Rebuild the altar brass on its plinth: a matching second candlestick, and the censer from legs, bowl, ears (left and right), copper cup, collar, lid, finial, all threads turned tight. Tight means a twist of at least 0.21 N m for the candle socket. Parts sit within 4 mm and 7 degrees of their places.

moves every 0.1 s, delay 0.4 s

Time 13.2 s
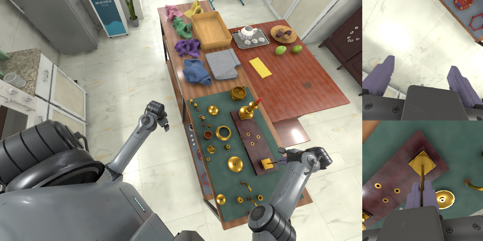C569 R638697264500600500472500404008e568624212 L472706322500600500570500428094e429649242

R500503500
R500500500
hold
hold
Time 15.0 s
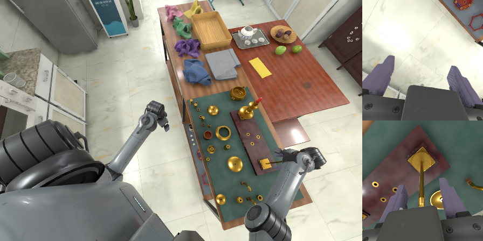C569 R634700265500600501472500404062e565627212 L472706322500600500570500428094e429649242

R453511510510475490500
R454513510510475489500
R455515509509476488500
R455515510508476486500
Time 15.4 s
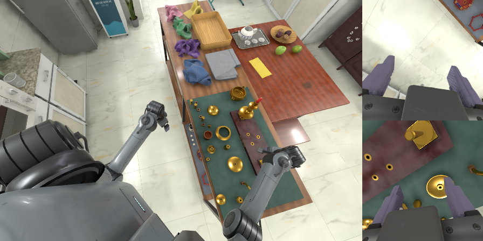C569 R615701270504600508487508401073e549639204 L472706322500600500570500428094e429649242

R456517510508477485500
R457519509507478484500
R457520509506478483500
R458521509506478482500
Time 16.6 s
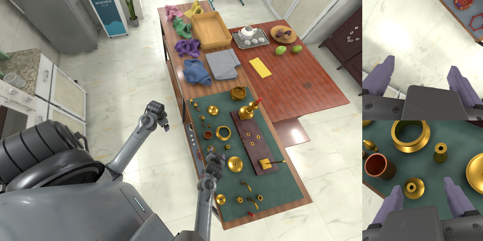C569 R558723282533577555583503445073e515651170 L472706322500600500570500428094e429649242

hold
hold
R502506505
R505513510
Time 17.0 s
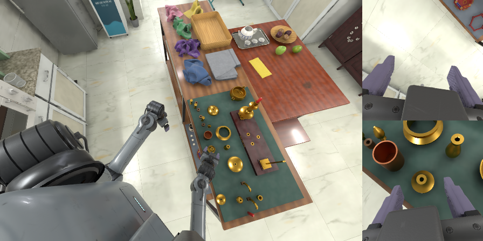C569 R552726283534574557586500449073e514651171 L472706322500600500570500428094e429649242

R508520515501500500500
R509524516
R506519512
R504511507500500500460
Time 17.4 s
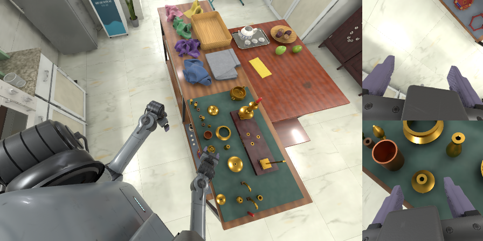C569 R552727284534575557586500449073e514650172 L472706322500600500570500428094e429649242

R502506502500500500460
R500503500500500500460
R500501500500500500460
R500500501500500500460
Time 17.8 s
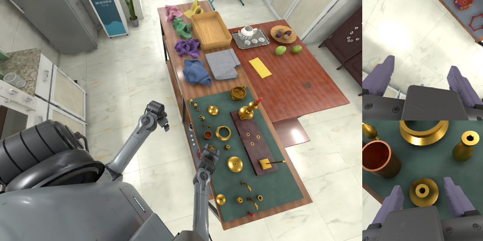C569 R555736290534574558586500449073e518650183 L472706322500600500570500428094e429649242

R500500501499500500490
R500500500499500500490
R500500500500500500490
hold
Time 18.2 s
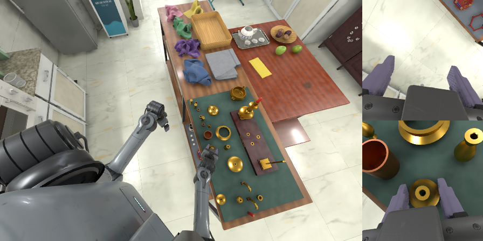C569 R556738291534574558586500449052e519649185 L472706322500600500570500428094e429649242

hold
hold
hold
R501493500
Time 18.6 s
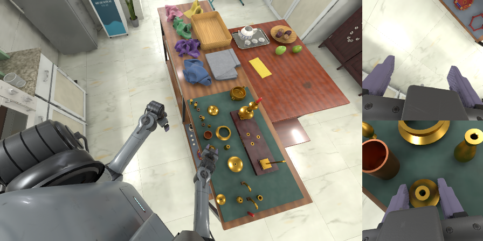C569 R556738291534574558586500449052e519649185 L472706322500600500570500428094e429649242

R503485499
R514477496500501500500
R526471492500503500500
R537468490500505500500
R542468488500507500500
R544468488501509500500
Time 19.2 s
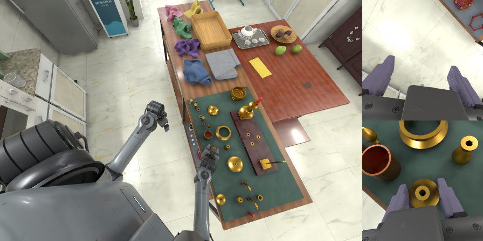C569 R557734290534574557586500448052e519650183 L472706322500600500570500428094e429649242

R544469488501510500500
R544469488500509499500e514500496
R545468487500509499500e516500497
R545468487500510500500
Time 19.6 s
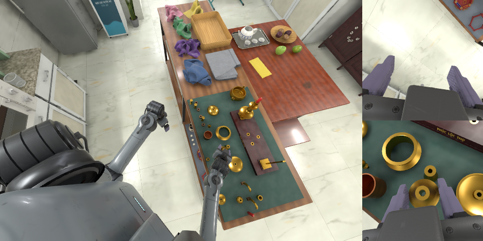C569 R573720285539575554581500441052e521651176 L472706322500600500570500428094e429649242

R544469487500510500500
R544469487500509500500
R545470486500509500500
R546470487500509499500
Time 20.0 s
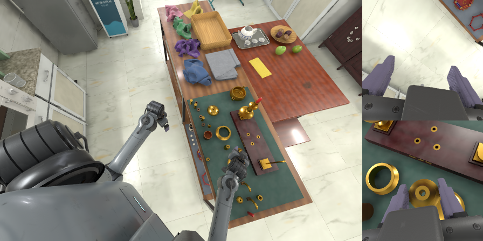C569 R593706279547574548571500430052e527651174 L472706322500600500570500428094e429649242

R545471487500509499500
R546474486500509500500
R546478486500509500500
R540485488500506500500
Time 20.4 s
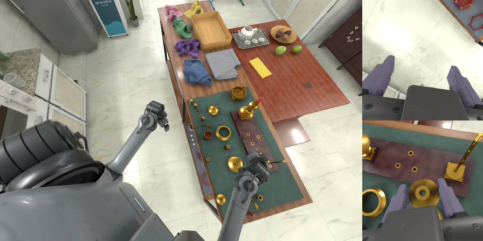C569 R613693273553574541561501421052e533650176 L472706322500600500570500428094e429649242

R532492490500503500500
R519500494
R509504497
hold
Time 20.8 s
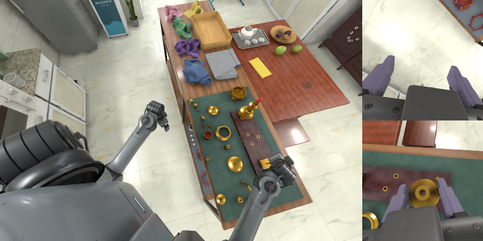C569 R633682267558574534550500413052e542648180 L472706322500600500570500428094e429649242

hold
R500500501
hold
hold
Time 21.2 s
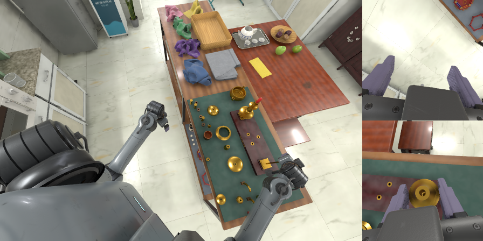C569 R640682265558574533549500413052e546647182 L472706322500600500570500428094e429649242

hold
R500503500
R499507500
R499508500500500499500
R500507500
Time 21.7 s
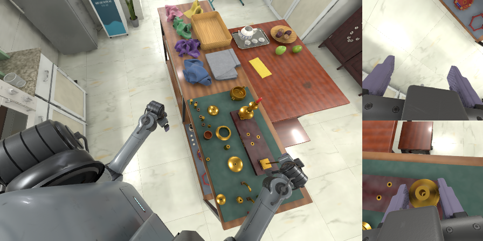C569 R640682265558574533549500413052e546647183 L472706322500600500570500428094e429649242

hold
hold
hold
R500507500
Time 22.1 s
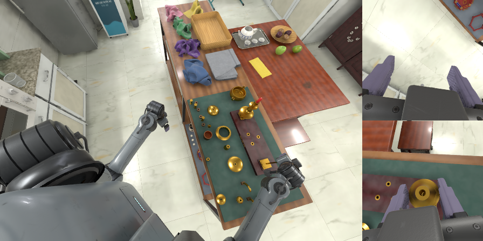C569 R640685265559574533549500413052e545647182 L472706322500600500570500428094e429649242

R500516500
R500528500
R500538500
R500545500
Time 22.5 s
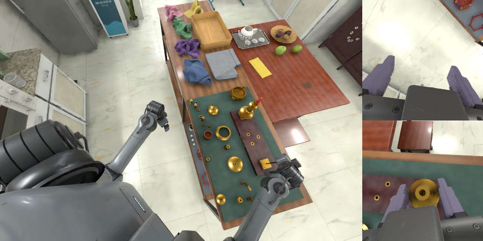C569 R640686265559574533549500413052e545647182 L472706322500600500570500428094e429649242

R499547500
R499547500
R500545500
R500536500
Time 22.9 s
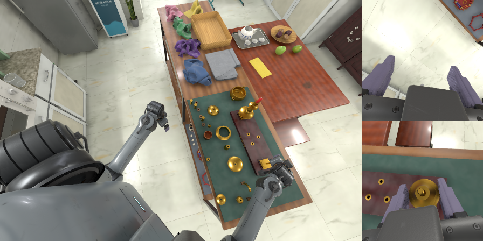C569 R640700265559574533549500413052e545647184 L472706322500600500570500428094e429649242

R500526500
R499516500
R500509500500500501512
R500504500
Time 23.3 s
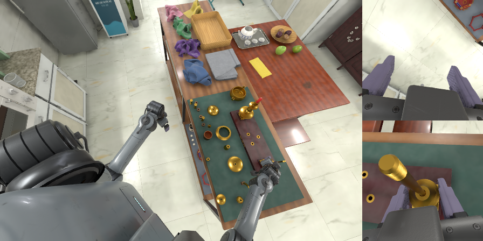C569 R640721265559574533549500413052e548645189 L472706322500600500570500428094e429649242

R500501500500500500500
hold
hold
hold
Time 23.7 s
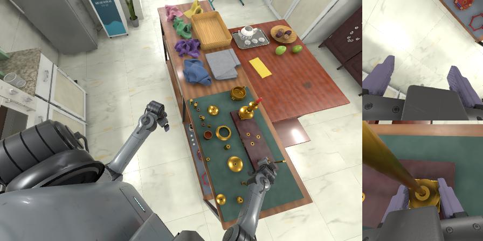C569 R640727265559574533549500413052e551643193 L472706322500600500570500428094e429649242

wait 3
R495497497
R489495494
R477494491
R465493490500498500500
R455495492500495500500
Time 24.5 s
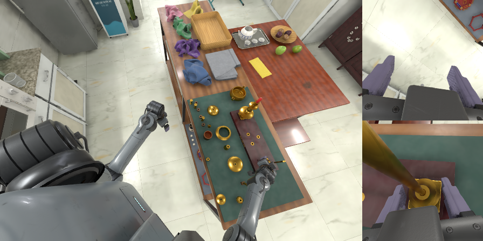C569 R640728265559574533549500413064e551643193 L472706322500600500570500428094e429649242

R451498496500492500472
R449500498500491500500
R449501499500490500500
R450502498500490500500
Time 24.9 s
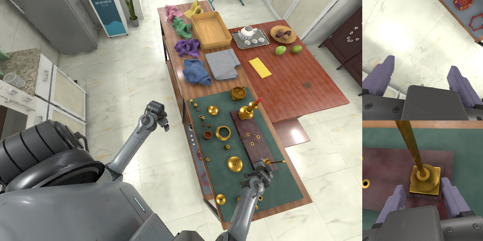C569 R630725262558574534550500413064e540648184 L472706322500600500570500428094e429649242

R453502498500491500500
R461501499500493500500
R470501500500496500500
R482501500500498500500
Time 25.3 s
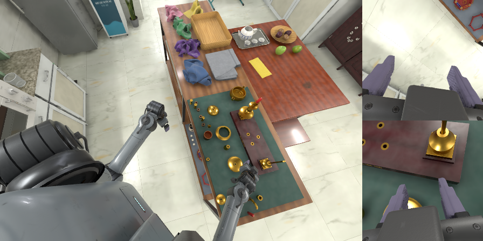C569 R608724260553574541561500421048e526651172 L472706322500600500570500428094e429649242

R490500500
R496500499
hold
hold
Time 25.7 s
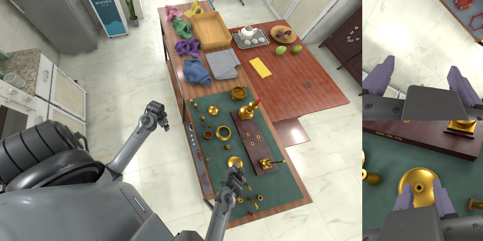C569 R590725260549574546569500427036e517651165 L472706322500600500570500428094e429649242

hold
R503506504
R506514508
R511521512
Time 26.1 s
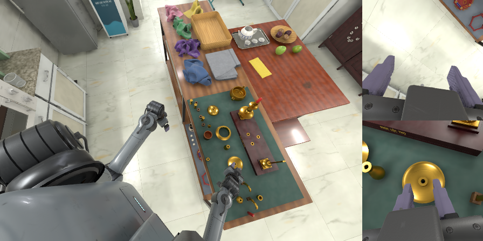C569 R587725260548574546569500428036e516651164 L472706322500600500570500428094e429649242

R513524513
R510519510500499500500
R505511505500499500464
R502506501
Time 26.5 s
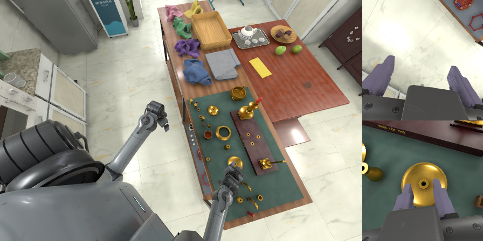C569 R589729262548574546569500428036e518651167 L472706322500600500570500428094e429649242

R501503501
hold
hold
hold
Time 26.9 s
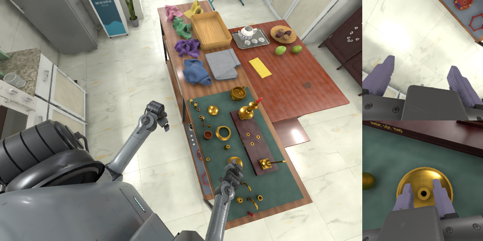C569 R593737266548574547570500428036e523651174 L472706322500600500570500428094e429649242

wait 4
R499500500
hold
hold
R499500500
hold
R499499500
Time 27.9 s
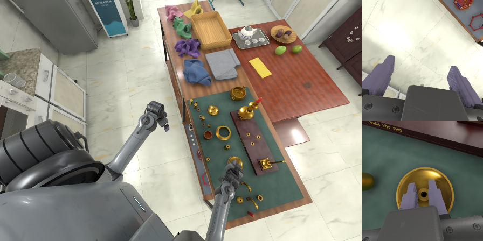C569 R593737266548574547570500428022e524651175 L472706322500600500570500428094e429649242

R500493500
R502484500
R508472500
R514461500
R520455500e506500488
R523453501
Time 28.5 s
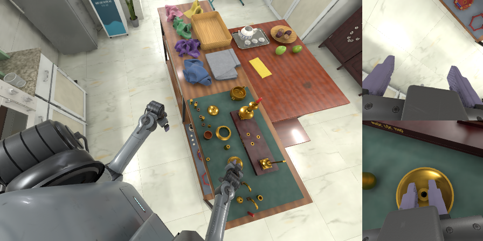C569 R593735266548574547570500428022e523651174 L472706322500600500570500428094e429649242

R524452501
R524452500
R525453500
R528454500
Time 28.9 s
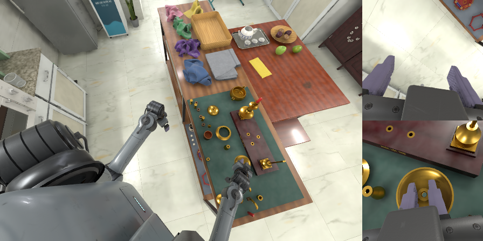C569 R600718266548574547570500428022e524651169 L472706322500600500570500428094e429649242

R531457501
R535461501
R541470501
R545480501
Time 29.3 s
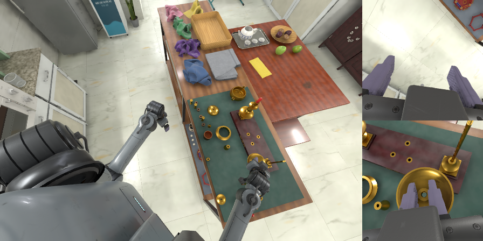C569 R610697266548574547570500428022e528651168 L472706322500600500570500428094e429649242

R542489500
R533496499
R520502499
R509504500
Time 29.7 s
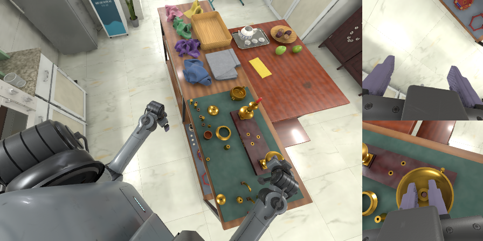C569 R627682266548574547570500428022e536650175 L472706322500600500570500428094e429649242

R502503500
hold
hold
R500500500
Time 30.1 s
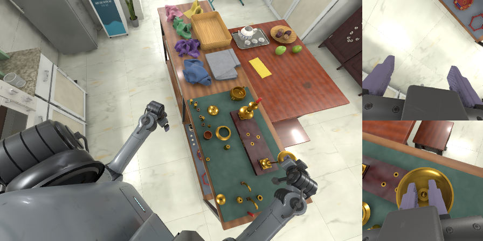C569 R639681266548574547570500428022e544648182 L472706322500600500570500428094e429649242

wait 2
R500503500
R501507500
R500508500
R500506500
R500504500
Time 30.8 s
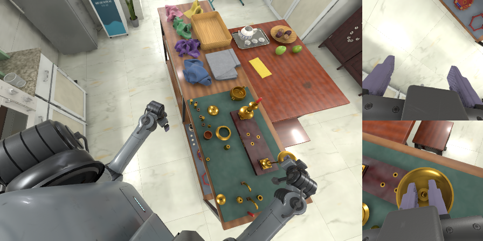C569 R640681266548574547570500428022e545647182 L472706322500600500570500428094e429649242

hold
hold
hold
R500505500
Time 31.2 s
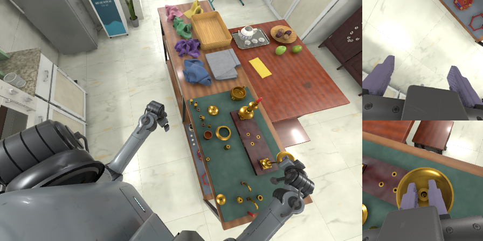C569 R640684266548574547570500428022e545647182 L472706322500600500570500428094e429649242

R500512500
R500522500
R500531500
R500538500
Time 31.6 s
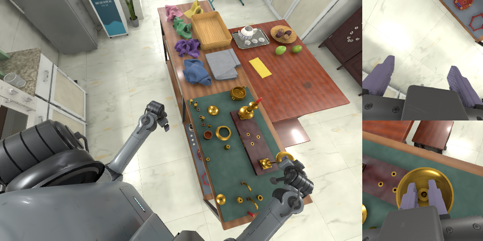C569 R640685266548574547570500428022e545647182 L472706322500600500570500428094e429649242

R500541500
R500540499
R500536499
R499528500
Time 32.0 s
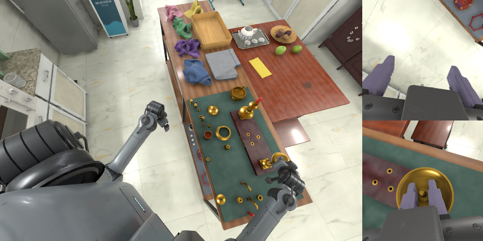C569 R640697266548574547570500428022e545647181 L472706322500600500570500428094e429649242

R499520500
R500512500
R500507500500500500511
R500503500
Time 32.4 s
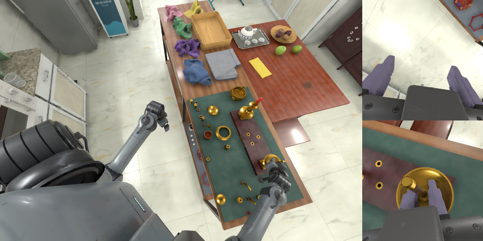C569 R640714266548574547570500428022e548646183 L472706322500600500570500428094e429649242

hold
hold
hold
hold
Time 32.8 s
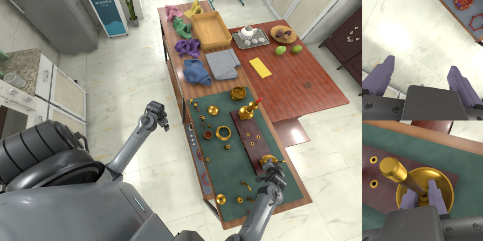C569 R640719266548574547570500428022e549645185 L472706322500600500570500428094e429649242

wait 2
R497495497
R492491492
R482490481500501500500
R473490472500502500523
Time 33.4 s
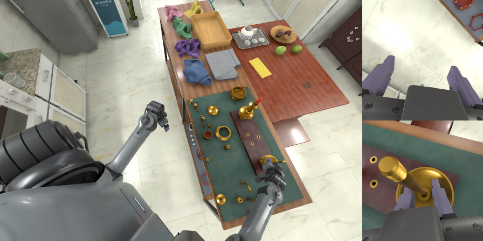C569 R640719266548574547570500428033e549645185 L472706322500600500570500428094e429649242

R467495466500503500500
R465500463500505500500
R464502461501506500500
R463503461501506500500
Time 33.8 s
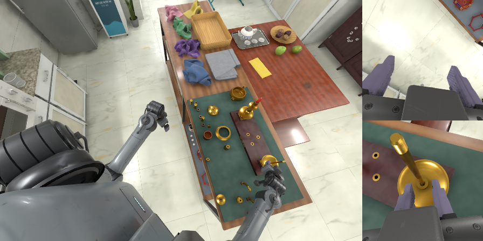C569 R634715260549574546569500428033e543648180 L472706322500600500570500428094e429649242

R464504461500506499500
R465505462500506499500
R464507462500506500500
R464508462500507500500
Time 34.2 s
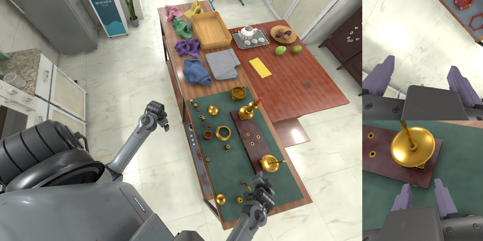C569 R618715243552574543563501423048e526651165 L472706322500600500570500428094e429649242

R465511462500507500500
R467513464500506500500
R473514470499504500500
R480513478500503500500
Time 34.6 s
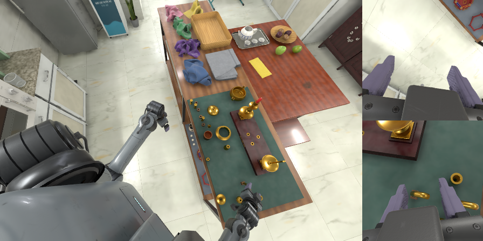C569 R602717226556574538556500417056e508648152 L472706322500600500570500428094e429649242

R487510487
R493506492
R497503496
hold
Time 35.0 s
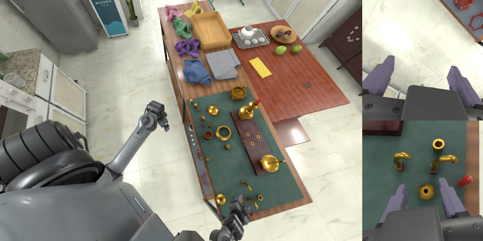C569 R589723212559574533549500413056e494642144 L472706322500600500570500428094e429649242

hold
R500500501
hold
R500500501
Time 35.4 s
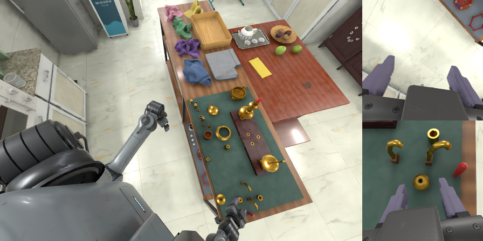C569 R586725209559574533548500412056e492640142 L472706322500600500570500428094e429649242

hold
R500500501
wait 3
R503506503499500500500
R506514507
R512521510
R515525510
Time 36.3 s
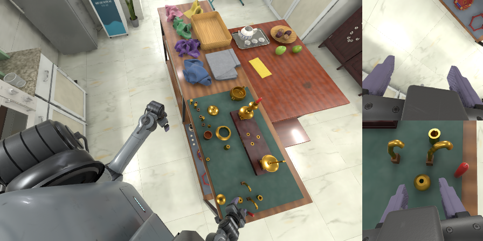C569 R586725209559574533548500412056e492640142 L472706322500600500570500428094e429649242

R513519507
R507511504500500501460
R502506501500500501460
R501503500500500500460
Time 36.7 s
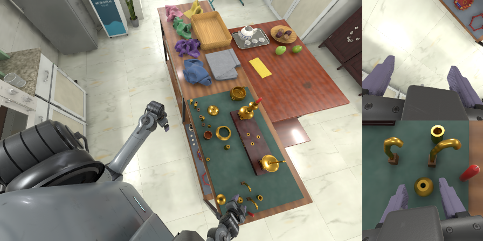C569 R590732212559574532548500412056e496643146 L472706322500600500570500428094e429649242

R500500501500500500460
R500499500500500500461
hold
hold
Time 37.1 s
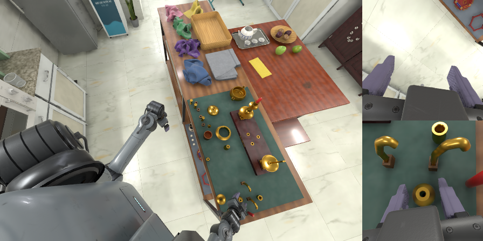C569 R593737214559574532548500412047e501646150 L472706322500600500570500428094e429649242

hold
R500500501
hold
hold
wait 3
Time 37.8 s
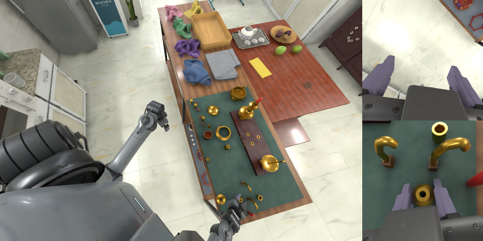C569 R593737214559574532548500412039e501646150 L472706322500600500570500428094e429649242

R500499499
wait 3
R500493500
R501484500
R504472505
R510462511
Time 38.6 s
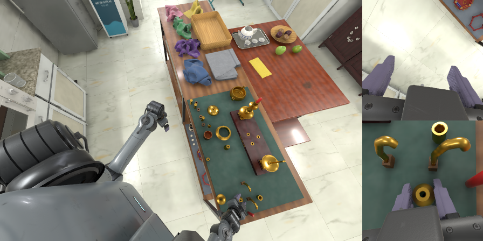C569 R593737214559574532548500412039e501646150 L472706322500600500570500428094e429649242

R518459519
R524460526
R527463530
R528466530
